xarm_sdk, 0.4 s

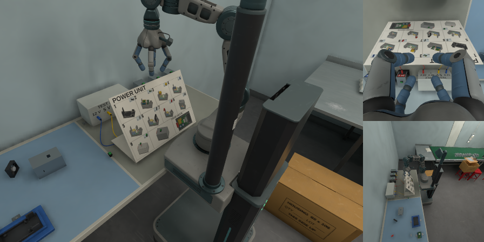R 387 28 358, 4 0 -100, 71 71 3, 60, tips 0 -40 158, 40 0 158, 0 39 158, -39 0 158. Base. Camera -248 555 735, 51 -59 -63, -73 -68 5
arm.set_servo_cartesian([387.3, 27.5, 358.5, 178.4, 1.3, 134.9])
arm.set_gripper_position(320)
arm.move_thumb(0.0, -39.9, 157.5)
arm.move_index(39.8, 0.0, 158.1)
arm.move_middle(0.0, 39.5, 157.7)
arm.move_ring(-39.2, 0.0, 157.6)
base.move(0.0, 0.0, 0.0)

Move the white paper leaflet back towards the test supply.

arm.set_servo_cartesian([373.0, 26.3, 373.9, 171.1, 8.4, 134.2])
arm.move_index(39.9, 0.0, 158.0)
arm.move_middle(0.0, 39.6, 157.6)
arm.move_ring(-39.3, 0.0, 157.6)
base.move(-0.1, 0.0, 0.0)
